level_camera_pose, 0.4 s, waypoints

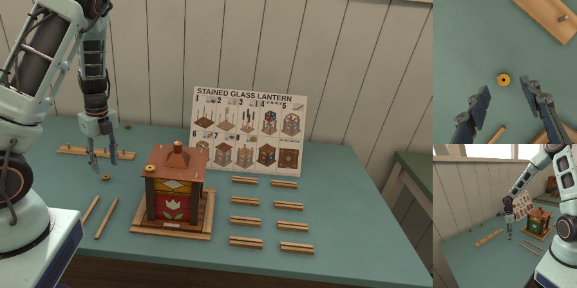R -321 586 814, 1 100 0, 66 -1 75, 54. Base. Camera 657, 4 51 86, 100 -8 0
R420647453501600500566499575054 B500500500

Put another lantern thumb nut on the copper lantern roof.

R419658453500600501561499579054
